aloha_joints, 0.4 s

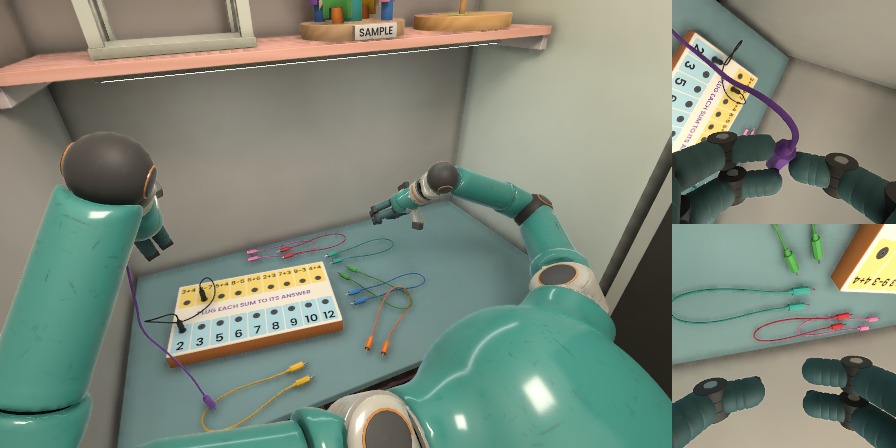R joints 94 74 -29 124 69 -88 -18, 573 -180 192, 66 20 -72, -1 97 26, 22, tips 0 -20 129, 12 19 131, -12 19 131. L joints 157 107 -64 107 95 -100 -130, 472 387 438, 76 0 -65, 62 26 74, 5, tips 0 12 130, 12 -13 131, -12 -8 130. Torso joints 300. Base. Camera -77 373 716, 72 -44 -54, -55 -84 -4
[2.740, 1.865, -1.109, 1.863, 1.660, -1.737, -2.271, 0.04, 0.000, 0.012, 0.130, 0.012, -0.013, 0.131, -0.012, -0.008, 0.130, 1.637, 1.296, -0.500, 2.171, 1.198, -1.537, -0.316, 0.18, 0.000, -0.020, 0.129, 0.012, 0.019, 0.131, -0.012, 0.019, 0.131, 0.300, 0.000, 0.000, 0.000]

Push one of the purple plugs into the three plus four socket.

[2.701, 1.778, -0.988, 1.779, 1.645, -1.819, -2.261, 0.00, 0.000, 0.009, 0.128, 0.012, -0.009, 0.128, -0.012, -0.009, 0.131, 1.640, 1.296, -0.499, 2.170, 1.200, -1.539, -0.317, 0.18, 0.000, -0.020, 0.129, 0.012, 0.019, 0.131, -0.012, 0.019, 0.131, 0.299, 0.000, 0.000, 0.000]
